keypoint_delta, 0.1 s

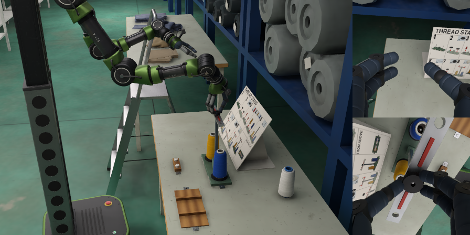R 169 748 1598, -1 100 -1, -82 -1 -57, 20, tips 0 -18 144, 12 19 146, -12 19 146. L 81 638 2100, 82 57 4, 6 0 -100, 36, tips 0 27 146, 12 -26 146, -12 -26 147. Base. Camera 1802, -1 44 90, 100 2 0

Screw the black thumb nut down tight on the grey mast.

R499499500495500483511501520t500514495i500488495m500486495 L500500500500500496499500505t500500500i500500500m500500500 B500500500
